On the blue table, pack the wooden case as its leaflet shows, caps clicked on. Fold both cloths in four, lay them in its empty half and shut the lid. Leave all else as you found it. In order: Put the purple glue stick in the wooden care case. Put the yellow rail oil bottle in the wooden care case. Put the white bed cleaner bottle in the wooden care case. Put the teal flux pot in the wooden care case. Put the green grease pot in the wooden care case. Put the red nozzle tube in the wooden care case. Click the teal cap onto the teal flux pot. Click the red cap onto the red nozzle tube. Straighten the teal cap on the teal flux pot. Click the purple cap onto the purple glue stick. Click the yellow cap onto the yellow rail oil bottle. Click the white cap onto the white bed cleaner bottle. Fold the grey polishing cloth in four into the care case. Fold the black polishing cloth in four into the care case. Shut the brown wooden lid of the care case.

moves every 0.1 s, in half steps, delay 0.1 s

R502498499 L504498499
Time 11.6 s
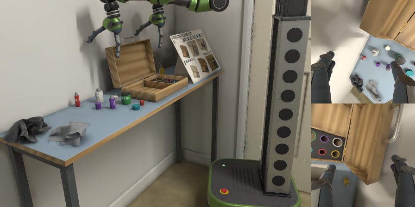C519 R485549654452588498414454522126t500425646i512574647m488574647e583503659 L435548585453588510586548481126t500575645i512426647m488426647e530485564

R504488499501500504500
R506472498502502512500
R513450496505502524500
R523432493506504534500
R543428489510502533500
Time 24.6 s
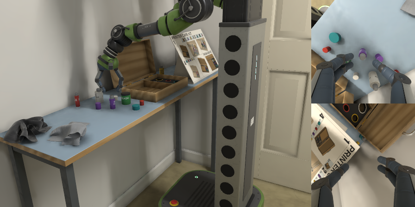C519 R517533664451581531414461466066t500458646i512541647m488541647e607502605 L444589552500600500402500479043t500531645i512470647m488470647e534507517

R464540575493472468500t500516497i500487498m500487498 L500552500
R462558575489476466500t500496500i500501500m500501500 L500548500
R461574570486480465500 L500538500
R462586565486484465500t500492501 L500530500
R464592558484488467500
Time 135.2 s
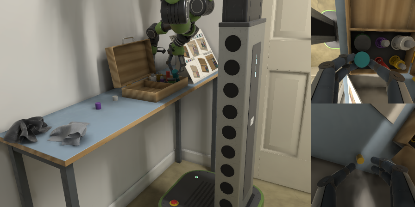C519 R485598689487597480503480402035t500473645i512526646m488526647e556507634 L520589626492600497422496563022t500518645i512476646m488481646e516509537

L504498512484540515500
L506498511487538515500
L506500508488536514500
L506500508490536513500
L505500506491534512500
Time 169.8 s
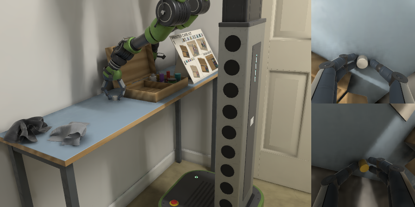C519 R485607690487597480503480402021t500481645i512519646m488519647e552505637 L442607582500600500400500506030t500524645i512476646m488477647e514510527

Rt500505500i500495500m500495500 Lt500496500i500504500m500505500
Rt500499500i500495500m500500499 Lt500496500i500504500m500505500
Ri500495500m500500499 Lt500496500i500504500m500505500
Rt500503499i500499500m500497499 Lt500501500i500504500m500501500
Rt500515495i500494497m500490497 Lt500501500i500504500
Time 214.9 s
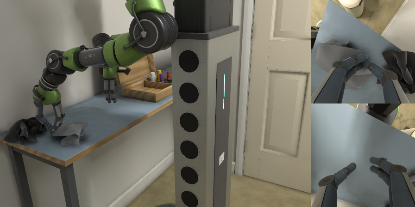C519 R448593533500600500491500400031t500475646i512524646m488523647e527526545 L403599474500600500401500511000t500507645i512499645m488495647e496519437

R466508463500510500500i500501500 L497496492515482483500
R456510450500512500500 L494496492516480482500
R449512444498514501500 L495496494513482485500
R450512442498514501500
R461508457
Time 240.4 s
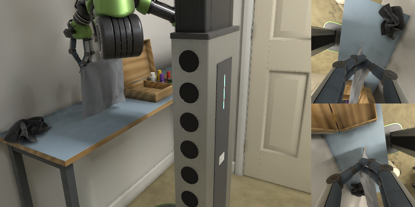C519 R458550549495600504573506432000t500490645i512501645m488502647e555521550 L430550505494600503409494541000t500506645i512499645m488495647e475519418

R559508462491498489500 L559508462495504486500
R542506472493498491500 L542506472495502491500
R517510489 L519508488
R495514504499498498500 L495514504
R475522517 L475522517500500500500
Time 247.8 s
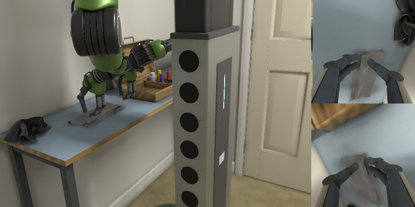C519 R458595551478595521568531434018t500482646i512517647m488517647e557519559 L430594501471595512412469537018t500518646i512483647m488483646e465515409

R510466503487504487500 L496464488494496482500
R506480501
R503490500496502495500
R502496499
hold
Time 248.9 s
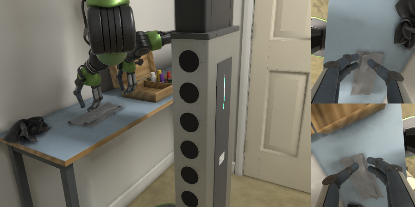C519 R459590551486598514569520431018t500482646i512517647m488517647e560518556 L429589500481598507409480536018t500518646i512483647m488483646e472514408

R449526512485476484500 L469524545491508479500
R438530515484472479500 L462528552492510476500
R434532516484470479500 L459530555490510475500
R434534516484470479500 L461534553489510476500
R438536515485472481500 L462536552490510477500
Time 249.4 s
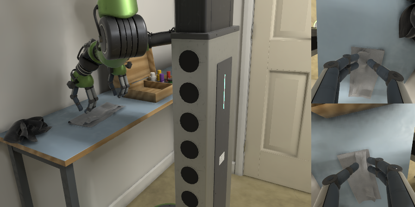C519 R450595553497600503581504442018t500482646i512517647m488517647e552522547 L423595508496600502409495541018t500518646i512483647m488483646e477520422

R451538512488478484500 L470538543491508482500
R462538509492482486500 L477538533493506485500
R476534506495488491500 L486534521
R487528503 L491528512498502494500
R496518501498496497500 L496518505
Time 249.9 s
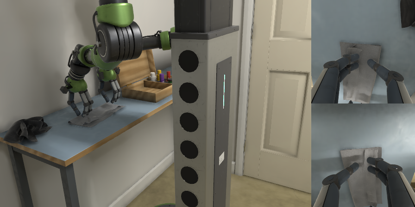C519 R441602555507600496588492453018t500482646i512517647m488517647e538525544 L418602515507600496411508545018t500518646i512483647m488483646e473524436

hold
hold
hold
hold
R502506499 L506508498
R502514499 L509514495
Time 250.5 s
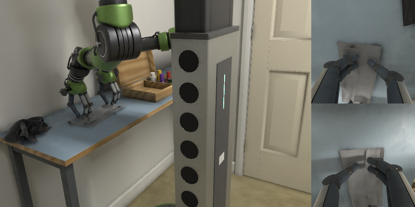C519 R441604555508600495588491454018t500482646i512517647m488517647e535525544 L418604516508600496411509546018t500518646i512483647m488483646e472524438

R502518499 L509518495
R502518499 L506518498
R502514499 L503514498
R502512499 L502512499
L502508499
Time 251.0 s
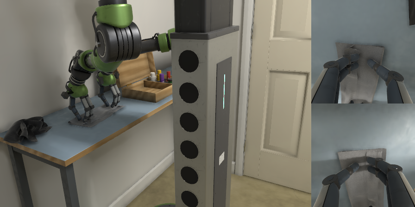C519 R441607555508600495588491454018t500482646i512517647m488517647e535525544 L419607516508600496411509546018t500518646i512483647m488483646e472524438

hold
hold
hold
R505504496501500502500t500490501i500508500m500508500 L503502498t500510500i500492500m500492500
R508504497t500481500i500514500m500514500 L508502497501500502500t500518499i500486500m500486500
R509504495502500503500t500479500 L509502495t500520499
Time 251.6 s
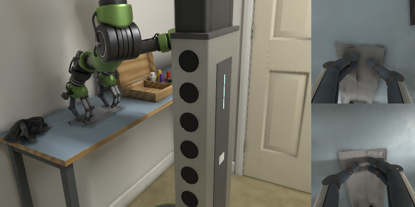C519 R441607555507600496588492454023t500481645i512520647m488521647e535525544 L419607515507600496411508546024t500520645i512479647m488480646e471524438

R511504494t500481500 L509502495502500503500t500517500
R511504494501500502500t500486500 L509502495t500511500
R509504495501500502500 L509502495501500502500
R509504495t500496501i500498500m500498500 L509502495500500503500t500496500i500505499m500505499
R509504495t500510499i500492498m500492498 L508502494t500484499i500512498m500511498
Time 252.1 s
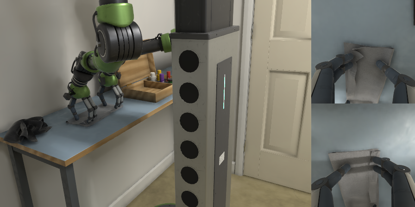C519 R443608554505600497589494454052t500461644i512530647m488531647e537525544 L421607515506600498411506546052t500539644i512469647m488469646e472524436

R511504494500500500500t500521497i500486497m500486497 L511502494t500475495i500517496m500517496
R512504496500500500500t500524495i500484496m500484496 L511500494501500502500t500479495i500515496m500514496
R509502495t500516497 Lt500490498i500509499m500509499
Rt500505500i500494500m500494500 L505498496t500499502i500503501m500503501
Rt500499502i500498501 Lt500503503i500500502m500500502
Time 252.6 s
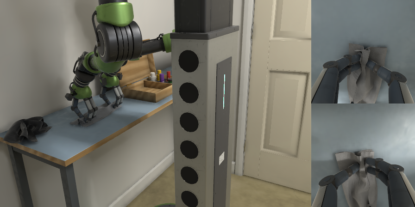C519 R444608553505600497589495454013t500484641i512514643m488514643e539525544 L422608514504600498411505546011t500515641i512487643m488487643e473524434

Rt500497503i500501502m500500502 Lt500504503m500499502
Rt500497503m500501502
Li500499501
Rt500498501i500501501 Lt500502501
Ri500500501 Lm500500501
hold
Ri500511501m500510501
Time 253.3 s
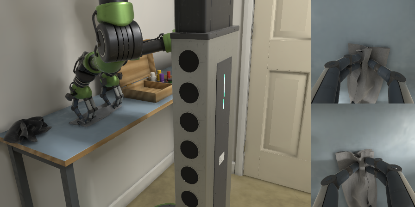C519 R444608553505600497589495454015t500481644i512514645m488514645e539525544 L422608514504600498411504546017t500520644i512486645m488486646e473524434

Ri500510501
Ri500511501m500510501 Li500499501m500499500
Ri500511501m500511501 Lt500501501
Ri500511501m500511501
R503502500i500510501m500510501
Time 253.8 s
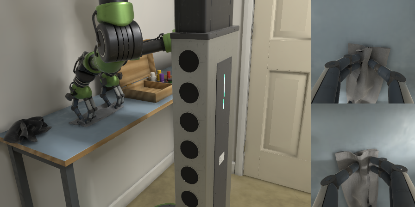C519 R444608553505600497589495454028t500481644i512526646m488526646e539525544 L422608514504600498411504546017t500520645i512485646m488485646e473524434

Rt500499501i500507500m500507500
hold
hold
hold
Li500495500m500496500
Li500490501m500490501
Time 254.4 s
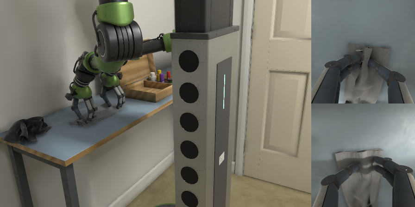C519 R444608553504600497589495454036t500481644i512534646m488534647e539525544 L422608514504600498411504546018t500520645i512485646m488485646e473524434

Li500487502m500487502
Li500487502m500487502
Li500487501m500487501
Li500488500m500488500
Li500488500m500488500
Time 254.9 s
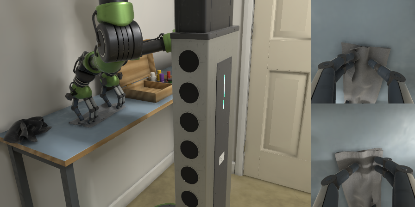C519 R444608553504600497589495454036t500481644i512534646m488534647e539525544 L422607514504600498411504546034t500520645i512469648m488469648e473524434

Li500488499m500488499
Li500488499m500489499
Lm500492499
hold
hold
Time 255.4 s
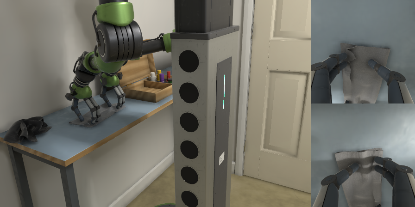C519 R444608553504600497589495454036t500481644i512534646m488534647e539525544 L422608514504600498411504546049t500520645i512454647m488454647e473524434

hold
R503504500501500502500 L500502500
R503506500502500503500 L502504499501500502500
hold
hold
hold
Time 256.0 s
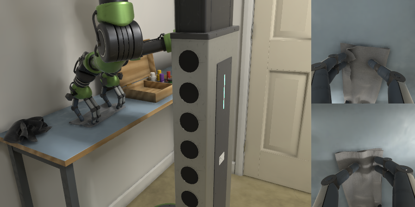C519 R444608553503600498589496454036t500481644i512534646m488534646e540524544 L422608514503600499411503546050t500520645i512453647m488453647e473523434

R502506499
L500504500500500500500
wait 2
Ri500510500m500510500
Ri500515500m500515500
hold
Ri500509501m500510501
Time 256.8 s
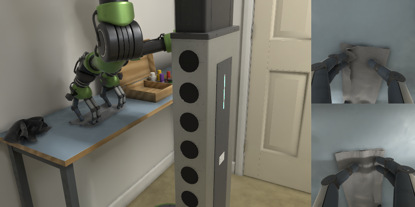C519 R444608553503600498589497454041t500482644i512540646m488540646e540524544 L422608514503600499411503546049t500520645i512453647m488453647e473523434

Ri500506501m500507501
Ri500506501m500506501
Ri500506501m500506501
Ri500506501m500506501
R504506499i500506501m500506501
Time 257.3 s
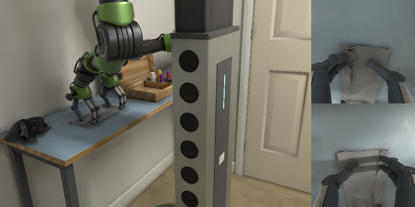C519 R444608553503600498589496454050t500482644i512549647m488550648e540524544 L422608514503600499411503546049t500520645i512453647m488453647e473523434

Ri500506500m500507500
Ri500506500m500507500
Ri500506500m500507499
Rm500507500
Ri500506500
Rm500505500 Li500491500m500491500
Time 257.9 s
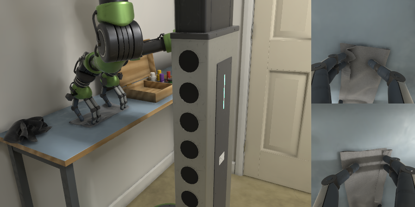C519 R444608553503600498589496454057t500482644i512554648m488558648e540525544 L422608514503600499411503546049t500520645i512453647m488453647e473523434

Ri500506500m500506499 Li500495501m500495501
Li500495501m500495501
Ri500506500m500505500 Li500496501m500496501
Rm500504500 Li500496501m500496501
Ri500507500m500504500 Li500495501m500496501
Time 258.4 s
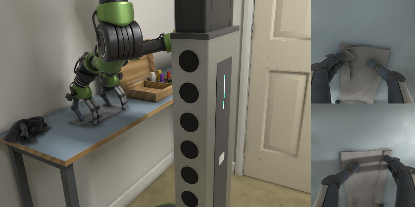C519 R444608553504600498589496454062t500482644i512556649m488568648e540524544 L422608514503600499411503546058t500520645i512444648m488444648e473523434

Rm500505499 Li500495500m500495500
Ri500507500m500505499 Li500495500m500495500
Ri500508499 Li500494500m500495500
Ri500508499 Li500495500m500495500
Ri500508499 Li500495500m500495500
Ri500508499 Li500494499m500495499
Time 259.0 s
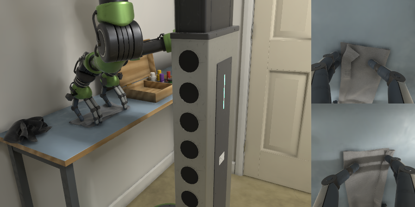C519 R444608553504600498589496454067t500482644i512559649m488574647e539525544 L422608514503600499411503546067t500520645i512435648m488435648e473523434

Ri500508499 Li500494499m500495499
Ri500508499 Li500494499m500495499
Ri500509498 Lm500496499
Ri500509498 Lm500496499
Ri500508498
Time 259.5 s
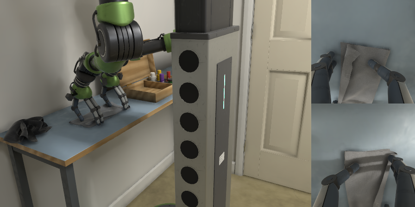C519 R444608553503600498589496454071t500482644i512567648m488574647e540524544 L422608514503600499411503546075t500520645i512426647m488429647e473523434

hold
hold
hold
hold
L512492509504500489500
L525482519508498478500
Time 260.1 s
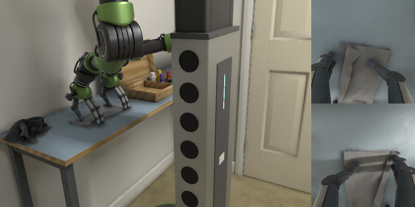C519 R444608553503600499589497454074t500482644i512574647m488574647e540524544 L422608514503600499411503546076t500520645i512426647m488427646e473523434

L543480532516498472500
L554484544522496470500
L566490550526496472500
L569494553528496474500
L566500542522498480500
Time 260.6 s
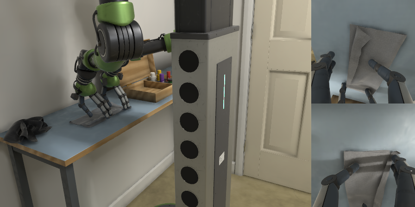C519 R444608553503600499589497454074t500482644i512574647m488574647e540524544 L431605521519597511412513545077t500521645i512426647m488427646e473523433

L559504530516498485500
L553508519513498490500
L550510512
L544508498
L542506485
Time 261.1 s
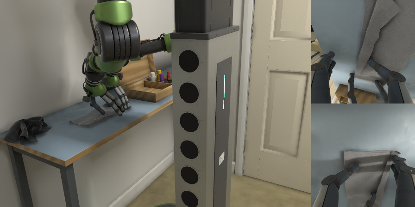C519 R444608553503600499589497454074t500482644i512574647m488574647e540524544 L442606526527594521412515545077t500521645i512426647m488427646e472523431

L538502473
L533500467498500501500
L522500463497500502500
L507502459492502506500
L492500458489502506500
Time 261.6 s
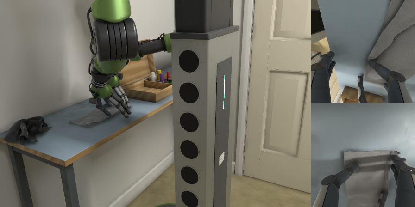C519 R444608553503600499589497454074t500482644i512574647m488574647e540524544 L448606521527594521412515545077t500521645i512426647m488427646e472521425

L482500458488502507500
L478500456486502508500
L476500456486502508500
L474500457487502510500
L471500459487502510500
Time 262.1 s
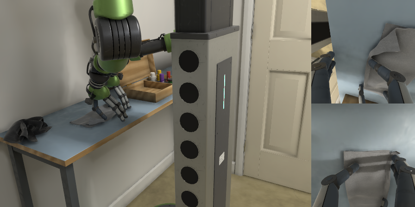C519 R444608553503600499589497454074t500482644i512574647m488574647e540524544 L445607513522597512412514545077t500521645i512426647m488427646e474520422

L471500459488502507500
L469500461488502507500
L469500461488502507500
L468500462489502506500
L469498461489502506500
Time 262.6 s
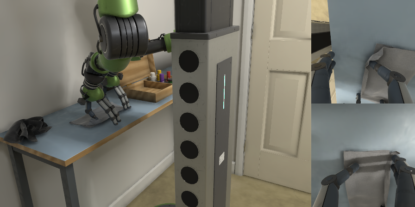C519 R444608553503600499589497454074t500482644i512574647m488574647e540524544 L439607505518598505412514545077t500521645i512426647m488427646e477519421

L469498461491500505500
L472498458491498505500
L474498457492496503500
L477494457492494503500
L478488462495494504500
